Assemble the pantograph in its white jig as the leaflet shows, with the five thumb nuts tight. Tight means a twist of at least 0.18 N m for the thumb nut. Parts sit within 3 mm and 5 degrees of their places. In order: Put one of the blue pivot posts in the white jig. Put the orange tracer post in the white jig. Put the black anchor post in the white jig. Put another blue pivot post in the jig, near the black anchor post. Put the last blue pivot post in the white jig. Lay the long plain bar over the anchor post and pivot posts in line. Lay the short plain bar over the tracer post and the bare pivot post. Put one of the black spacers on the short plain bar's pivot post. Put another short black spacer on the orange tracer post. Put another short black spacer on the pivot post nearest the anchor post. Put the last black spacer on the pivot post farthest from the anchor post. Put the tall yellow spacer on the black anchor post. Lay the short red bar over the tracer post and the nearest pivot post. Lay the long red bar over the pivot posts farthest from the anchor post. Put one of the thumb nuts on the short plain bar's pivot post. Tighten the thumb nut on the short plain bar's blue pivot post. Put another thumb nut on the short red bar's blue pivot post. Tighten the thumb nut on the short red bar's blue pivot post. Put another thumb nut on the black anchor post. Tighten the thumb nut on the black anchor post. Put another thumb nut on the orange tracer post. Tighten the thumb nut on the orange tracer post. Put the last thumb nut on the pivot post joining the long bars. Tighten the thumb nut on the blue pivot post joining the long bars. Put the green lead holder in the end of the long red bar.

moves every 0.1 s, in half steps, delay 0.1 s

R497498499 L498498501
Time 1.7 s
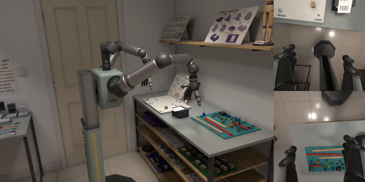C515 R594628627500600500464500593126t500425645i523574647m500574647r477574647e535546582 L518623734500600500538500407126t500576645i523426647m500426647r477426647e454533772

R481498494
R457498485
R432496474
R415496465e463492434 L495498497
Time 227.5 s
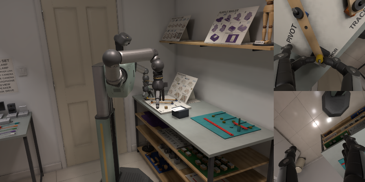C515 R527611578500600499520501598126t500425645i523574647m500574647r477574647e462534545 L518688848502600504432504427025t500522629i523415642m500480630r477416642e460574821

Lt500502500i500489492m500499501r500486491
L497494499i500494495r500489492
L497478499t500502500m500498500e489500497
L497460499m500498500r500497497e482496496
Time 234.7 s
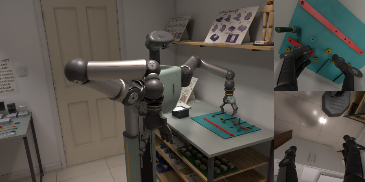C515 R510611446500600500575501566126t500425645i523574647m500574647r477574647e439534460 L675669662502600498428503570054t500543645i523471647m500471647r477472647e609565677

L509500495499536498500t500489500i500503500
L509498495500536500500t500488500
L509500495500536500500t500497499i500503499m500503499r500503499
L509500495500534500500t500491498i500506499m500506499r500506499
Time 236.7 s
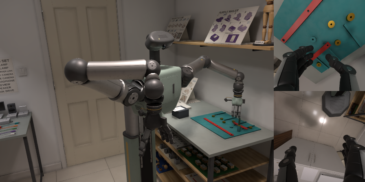C515 R510611446499600500575501566126t500425645i523574647m500574647r477574647e439534460 L687671655498600497554503584033t500526644i523475646m500475646r477475647e624565667

L509498495500536500500
L509498495500536500500
L506500494500536500500
L508500493500534500500
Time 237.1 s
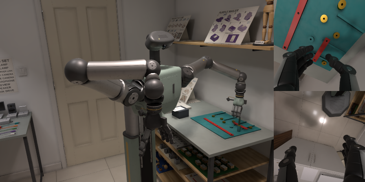C515 R510611446499600500575501566126t500425645i523574647m500574647r477574647e439534460 L689672654497600498572504569033t500526644i523475646m500475646r477475647e626565666

L509504495500534500500
L509510495499534498500
L507518496501530497500
L505522496502522499500
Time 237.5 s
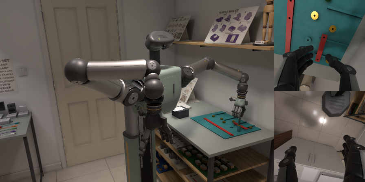C515 R511611446499600500575501566126t500425645i523574647m500574647r477574647e439534460 L692674653496600499589504545033t500526644i523475646m500475646r477475647e629567663

L501528497500514500500
L499532498500510500500
L499532498
L498530501
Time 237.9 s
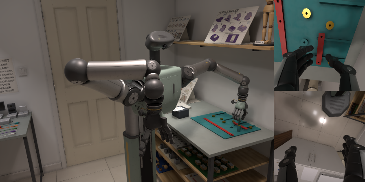C515 R510611446499600500575501566126t500425645i523574647m500574647r477574647e439534460 L693679652496600500593504536033t500526644i523475646m500475646r477475647e631570661

L496516501499500498500
hold
hold
hold
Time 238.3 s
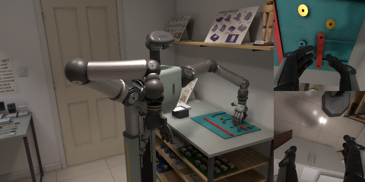C515 R511611446499600500575501566126t500425645i523574647m500574647r477574647e439534460 L693684652496600500593504536033t500526644i523475646m500475646r477475647e632571660

L498514501
L498528501
L497532499
L498522501
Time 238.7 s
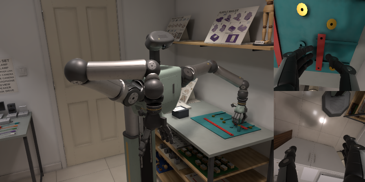C515 R510611446499600500575501566126t500425645i523574647m500574647r477574647e439534460 L693688652496600500593504536033t500526644i523475646m500475646r477475647e634574659

L497514499
hold
hold
Lt500499500i500501500m500501500r500502500
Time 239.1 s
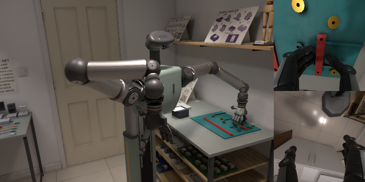C515 R510611446499600500575501566126t500425645i523574647m500574647r477574647e439534460 L693691652496600500593504536033t500526644i523475646m500475646r477475647e634575659

L498498501t500496500i500505500m500504500r500505500
Lt500492500i500508500m500508500r500509500
Lt500490500i500511500m500511500r500511500
Lt500489500i500511500m500511500r500511500
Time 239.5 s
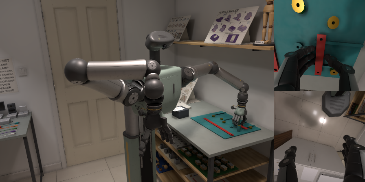C515 R511611446499600500575501566126t500425645i523574647m500574647r477574647e439534460 L693691652496600500593503536022t500521644i523482647m500482646r477482647e634575659

Lt500497501i500505500m500504500r500506500
Lt500496498i500501499m500501499r500502498
Lt500488494i500505497m500504497r500506496
Lt500480490i500509496m500508496r500509495
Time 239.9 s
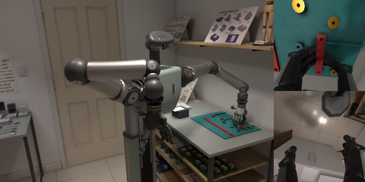C515 R510611446499600500575501566126t500425645i523574647m500574647r477574647e439534460 L693691652497600500593503536019t500520645i523483647m500484646r477484647e634575659

Lt500479490i500511496m500510496r500511496
L498494501t500480491
L498484501m500511497r500512496
L498470501t500481492
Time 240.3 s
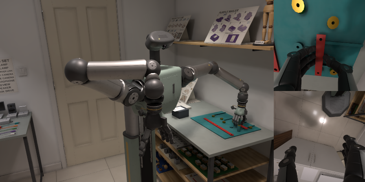C515 R511611446499600500575501566126t500425645i523574647m500574647r477574647e439534460 L693690652497600500593503536017t500518644i523484647m500484646r477484646e634574659

L496446499
L496430499e481480519
L498430501e482482516
L498444501
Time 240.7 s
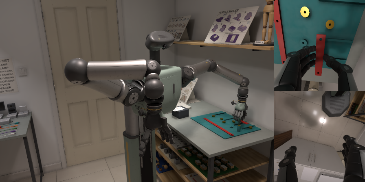C515 R510611446499600500575501566126t500425645i523574647m500574647r477574647e439534460 L693679652497600500593503536017t500518644i523484647m500484647r477484646e631570661

L496468501
hold
hold
hold
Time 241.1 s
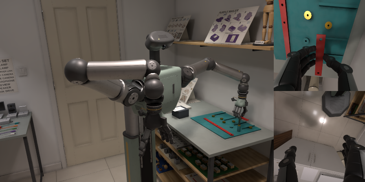C515 R511611446499600500575501566126t500425645i523574647m500574647r477574647e439534460 L693673652496600499593504536017t500518644i523484647m500484647r477484646e629568663

hold
B495502505
B487506513
L497498503 B478511523
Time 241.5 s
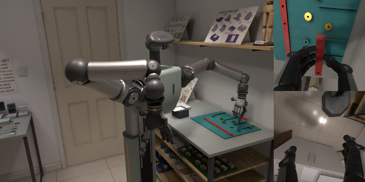C515 R512611447499600500574500567126t500425645i523574647m500574647r477574647e440534461 L691673657496600500593504537017t500518644i523484647m500484647r477484646e627568668

B470515531
B461518540
B454521547
B448524553
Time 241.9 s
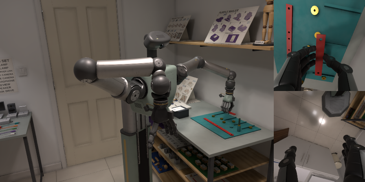C515 R520611463500600500568501574126t500425645i523574647m500574647r477574647e445534467 L678673688496600499589504546017t500518644i523484647m500484647r477484646e616568687

B444526558
B440527563
B438527564
B437527564
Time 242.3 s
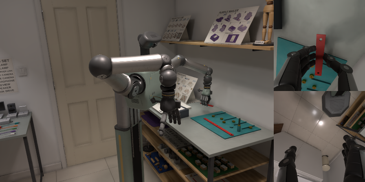C515 R532611497499600499551501586126t500425645i523574647m500574647r477574647e459534487 L641674749497600498577504563017t500518644i523484647m500484647r477484646e577568739

B438527563
B441526562
B444525559
B449523554
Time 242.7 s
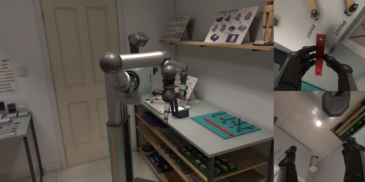C515 R536611524500600499536501593126t500425645i523574647m500574647r477574647e466534500 L602673792497600498566504575017t500518644i523484647m500484647r477484646e546568767

B455521546
B462518539
B469515532
B478511524
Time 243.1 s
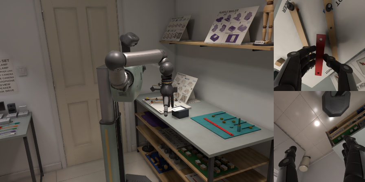C515 R536610548500600499523501597126t500425645i523574647m500574647r477574647e470534515 L566674821498600497555504583017t500518644i523484647m500484647r477484646e511568791

B487506514
hold
hold
hold
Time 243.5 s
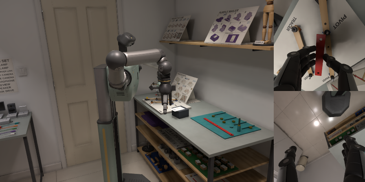C515 R536611553500600499520501598126t500425645i523574647m500574647r477574647e471534520 L556673827498600497552504585017t500518644i523484647m500484647r477484646e499568797

L498498501501500502500i500512495m500511495r500511496
hold
hold
hold
